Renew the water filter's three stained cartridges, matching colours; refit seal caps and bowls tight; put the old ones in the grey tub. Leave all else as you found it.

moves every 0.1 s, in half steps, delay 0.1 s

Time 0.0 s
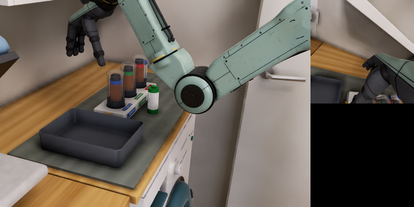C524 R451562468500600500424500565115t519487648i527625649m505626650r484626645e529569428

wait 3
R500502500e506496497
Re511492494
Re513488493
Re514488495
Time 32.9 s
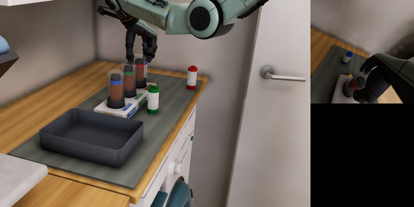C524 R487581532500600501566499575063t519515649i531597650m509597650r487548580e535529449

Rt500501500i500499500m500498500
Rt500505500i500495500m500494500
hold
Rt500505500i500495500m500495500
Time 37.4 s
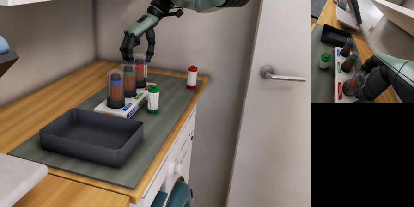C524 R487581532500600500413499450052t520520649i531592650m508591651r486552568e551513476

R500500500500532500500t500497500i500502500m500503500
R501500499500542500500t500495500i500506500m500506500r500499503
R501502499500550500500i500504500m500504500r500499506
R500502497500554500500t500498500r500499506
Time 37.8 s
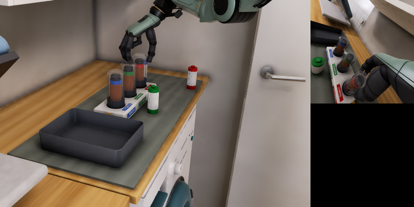C524 R487581532500600500403500477061t519516649i531596650m508596650r487551569e556528467

R499500499500558500500r500499506
R499500499500564500500r500498505
R500502500500570500500r500498505
R501502499500570500500
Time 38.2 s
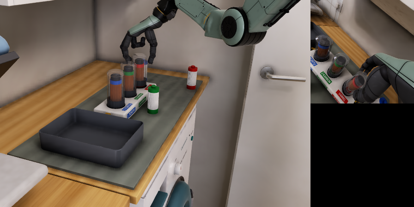C524 R487581532500600500401500517063t519515649i531597650m508597650r487550576e559537458

R500500497501566499500
R499500499501566499500
R497502500501566499500
R500502500501566499500
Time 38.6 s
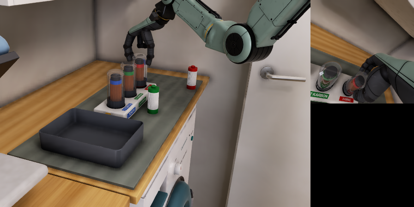C524 R487581532499600499423500564063t519515649i531597650m508597650r487548579e560544447

R500500500501566499500
R499502499501566499500
R497502500500566497500
R499500501500568497500
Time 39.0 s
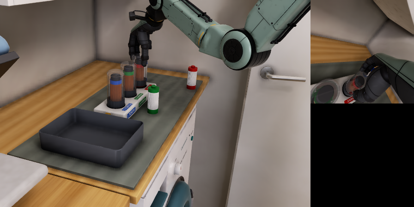C524 R487581532499600500464499593063t519515649i531597650m508597650r487548579e556546441

R500500500500570497500
R500500500500570497500
R499502499500572497500
R499500499500576497500
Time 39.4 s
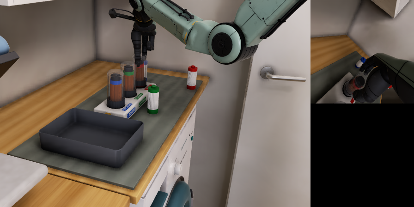C524 R487581532499600500516500599063t519515649i531597650m508597650r487548579e548541442

R500500500500568497500
R500500500499552499500
R500500500497532497500
R500498500500514497500
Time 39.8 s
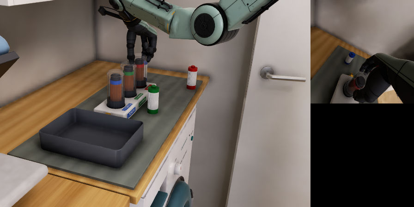C524 R487581532499600501561500579063t519515649i531597650m508597650r487548579e537531448

hold
hold
hold
Rt500504500i500496500m500496500
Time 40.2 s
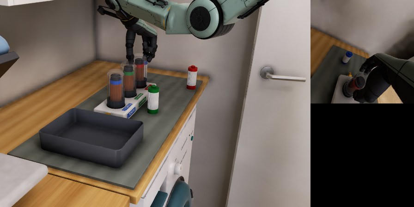C524 R487581532500600501566499575063t519515649i531597650m508597650r487548579e535529449

Rt500505500i500495500m500494500
Rt500505500i500495500m500494500
Rt500500499i500499500m500499500
Rt501510498i499496499m500496498r500500499
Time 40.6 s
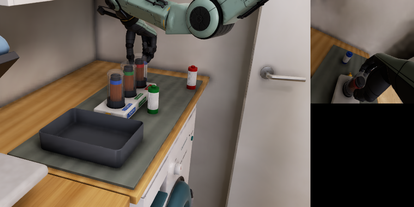C524 R487581532500600501566499575054t520519649i531592650m508591650r487548579e535529449

Rt501523496i499490498m500490497r500500497
Rt503535492i498484497m499484495r500500496
R501498501t502533492
R501498501499492501500t502531493i499486498r500500497
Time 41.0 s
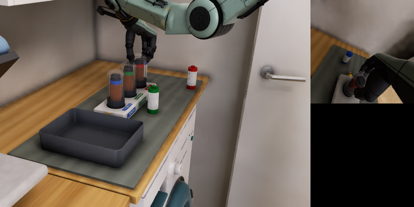C524 R487581532500600501566499575048t520522648i530589649m508589649r487548576e535529449

R501498501500476500500t502525495i499488498m500488497r500500497
R501498501500458500500t501520497i499491499m500490498r500500497
R501498501500440500500t501515498i499494500m500493499r500501497
R501498501500428500500t500509499i500497500m501496499r500501497
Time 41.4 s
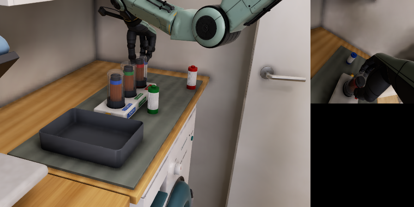C524 R487581532500600500546500589048t520521649i530588650m507589650r487549572e539533446

R503500500500426500500t500507499i500498499m501497499r500501497
R503500500500426500500t499506499i500499499m500498499r500501498
R501500501500428503500t499504500i500499500r500501500
R501500501500432503500t498506499i500498500r500500502
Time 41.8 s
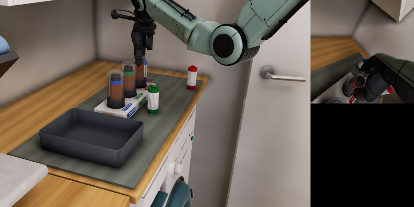C524 R487581532501600500492500600050t521520649i531590650m508590650r487550569e550543442

R501500501500434500500t499511498i500496499m500495499r500500501
R501500501500434500500t499514498i499494499m500494499r500501499
R501500501499432501500
R503500503499432501500t499514498m500494499r500501498
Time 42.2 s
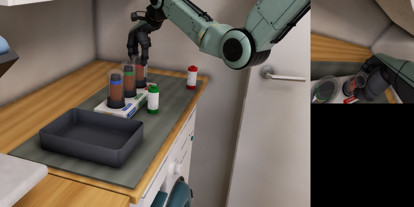C524 R487581532501600501445500583049t521521649i531589650m508589650r487551569e557545443

R503500503499434501500
R503500503499432501500t498512498
R503500503499432501500t498511499i500495500m500495499
R503500503499430501500t498510499i500496500
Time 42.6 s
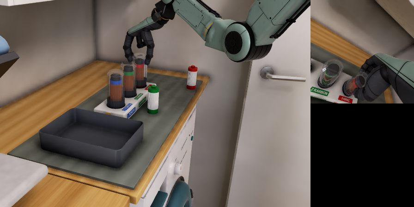C524 R487581532500600501411500545049t521521649i531589650m508589650r487552568e560543449

R501500504497428500500t497509499
R501500504497428500500t497507499i499497499m500497499
R500500503499434501500t497505499i499498499
R503500503499444501500t497505499m500498499r500499502
